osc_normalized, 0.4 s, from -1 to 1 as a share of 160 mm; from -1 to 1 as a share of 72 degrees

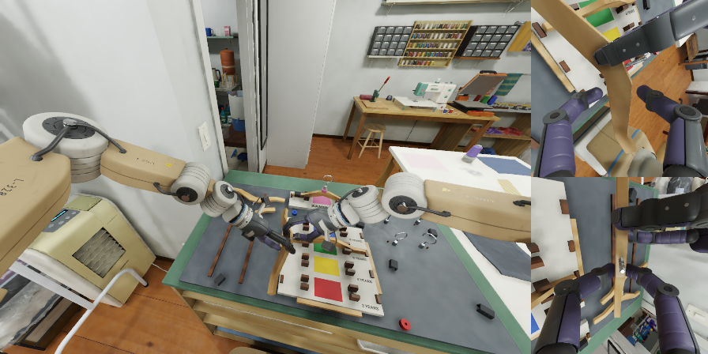R 420 5 183, 0 70 -71, 2 71 70, 5, tips 0 -11 145, 0 11 146. L 372 18 181, 0 -71 -71, -38 -65 65, 41, tips 0 29 146, 0 -28 146. Base. Head 11 38. Camera 102 17 652, 77 15 -62, 19 -98 0

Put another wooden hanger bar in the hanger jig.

[0.003, -0.132, -0.021, -0.089, -0.121, 0.141, 1.00, 0.000, 0.000, 0.000, 0.000, 0.000, 0.000, -0.001, 0.156, 0.114, 0.024, 0.048, 0.047, 0.35, 0.000, 0.000, 0.000, 0.000, 0.001, 0.007, 0.000, 0.000, 0.000, 0.000, 0.000]
